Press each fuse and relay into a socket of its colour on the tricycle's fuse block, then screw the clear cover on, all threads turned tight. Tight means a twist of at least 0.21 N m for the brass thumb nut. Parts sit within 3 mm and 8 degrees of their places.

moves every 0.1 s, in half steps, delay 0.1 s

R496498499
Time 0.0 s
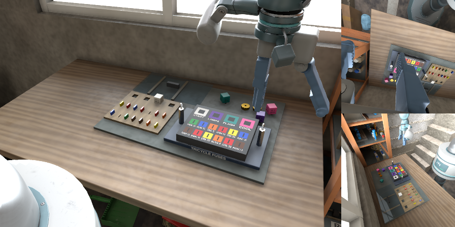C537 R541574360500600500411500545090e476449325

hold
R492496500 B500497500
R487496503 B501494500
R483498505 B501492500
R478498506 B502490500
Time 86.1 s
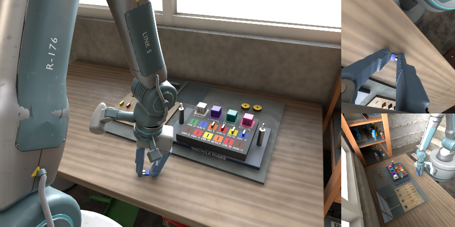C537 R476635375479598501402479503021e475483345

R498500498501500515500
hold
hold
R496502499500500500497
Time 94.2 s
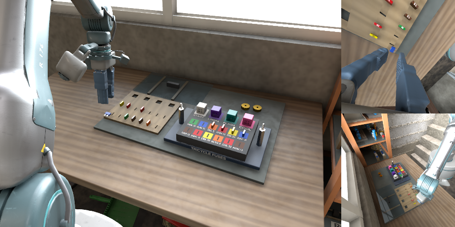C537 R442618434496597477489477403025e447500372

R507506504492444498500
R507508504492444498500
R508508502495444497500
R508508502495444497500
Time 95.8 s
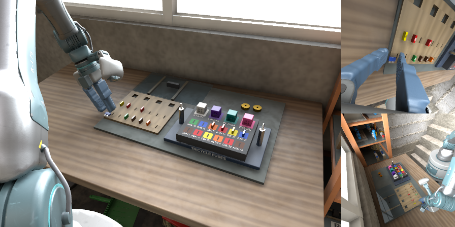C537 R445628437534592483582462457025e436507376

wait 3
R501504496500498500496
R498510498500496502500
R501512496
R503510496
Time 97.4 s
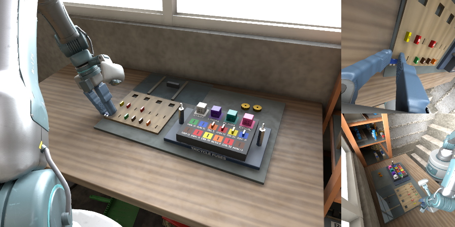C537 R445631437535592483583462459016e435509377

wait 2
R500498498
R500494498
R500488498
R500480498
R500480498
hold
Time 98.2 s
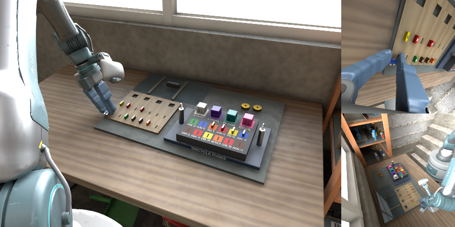C537 R445629437534592483583462459016e436507376

hold
hold
R500472498
R500448498502502500500
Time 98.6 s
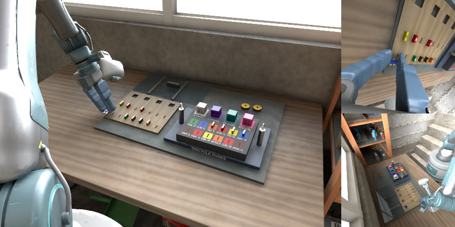C537 R445627437534592483583462459016e436506376

R500432498506506499500
R503438496509514496500
R505456497516524493500
R507480495520534490500
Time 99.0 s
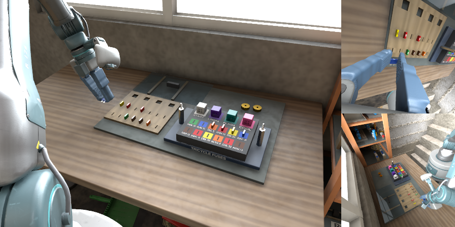C537 R446615437535593486577463449016e436500370

R509492494523538488500
R509496494521540486500
R509494494522540484500
R509496494520538482500
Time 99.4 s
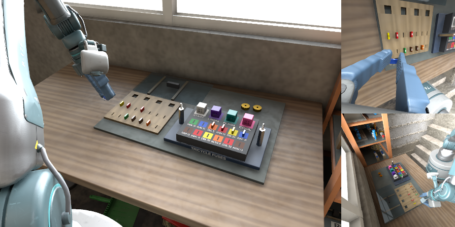C537 R447615436540591490556467424016e436498368

R509494494517538479500
R510496492515538477500
R510496492513540476500
R510496490513540476500
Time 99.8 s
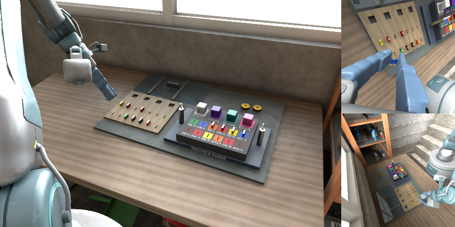C537 R449614435551585488528470409016e433500370

R510496490509540475500
R510494490508538473500
R510494490506538473500
R511494488504538472500
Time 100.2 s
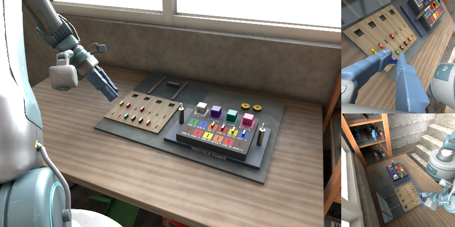C537 R451614434561576477496474403016e430507375

R509496488501540474500
R509496488497540473500
R508496489495540473500
R507496487493538474500
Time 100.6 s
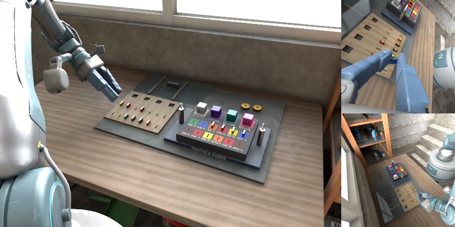C537 R453613432565564458464478409016e429518382

R505496487491538476500
R505496487489538475500
R504498489487540475500
R502504488486538479500
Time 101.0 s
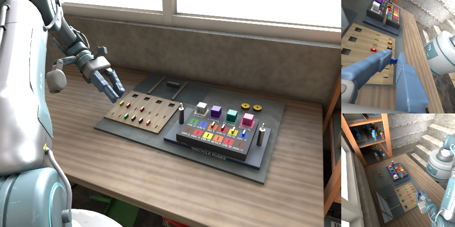C537 R454613430560549437437481425016e431534390

R502526490491524486500
R501550494
R501554496
R501542496
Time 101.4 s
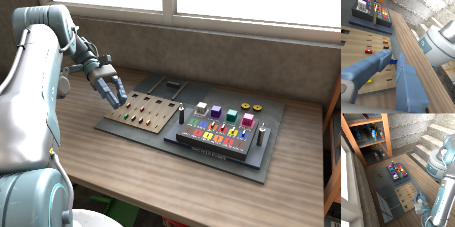C537 R454621429556542428428482433016e432547394

R500520498
hold
hold
hold
R501498496
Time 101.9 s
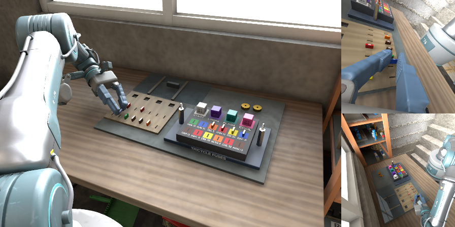C537 R454624429556542429428482433016e432549394

hold
hold
R500496498500502500500
hold
hold
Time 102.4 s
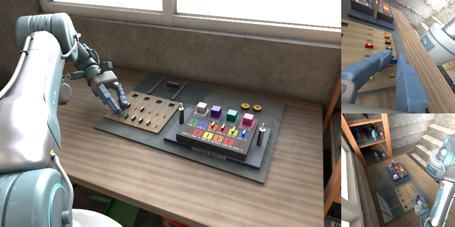C537 R453624429555542428427482433016e432550394

R503502496502500502500
R502508498503498505500
R500508498
R498506498502500502500
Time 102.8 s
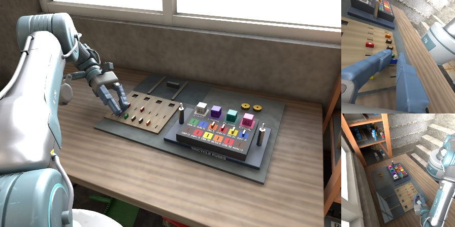C537 R454626429555544429428481433016e432549394

R501504496
R503502496
R500502498
R498502498
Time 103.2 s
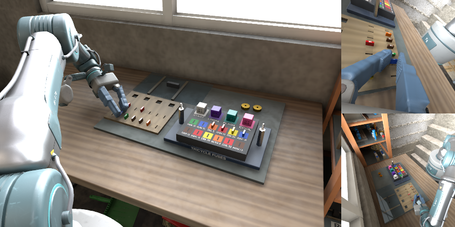C537 R454627429555544429428481433016e432550395

R498502498
hold
hold
R498500498500500500503
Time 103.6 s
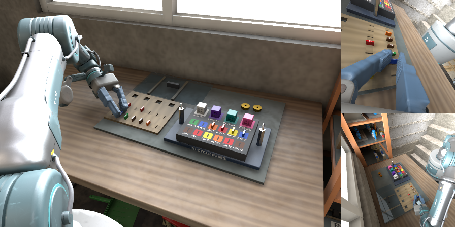C537 R454627429555544429428481433016e432551395

hold
R498498498502500500507
hold
R503502496
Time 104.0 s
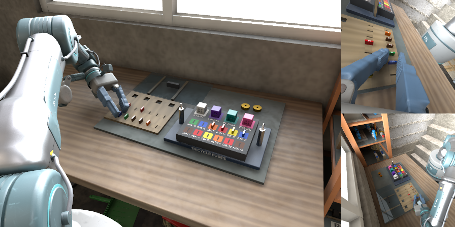C537 R453627429555544429428482433023e432550395

hold
R503500496
R503496496
R503488496
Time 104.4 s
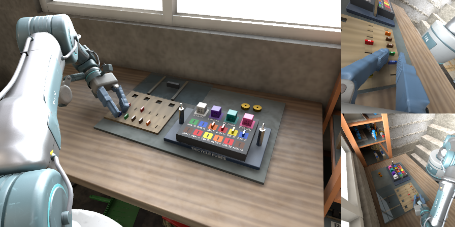C537 R453627429555545429428482433023e432550394

R503480496
R501468496
R500460498
R500464498
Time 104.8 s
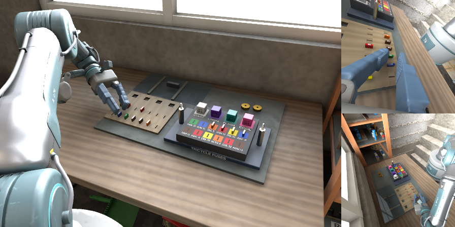C537 R453622429555545429428482433023e432546394

hold
R501494496
hold
hold
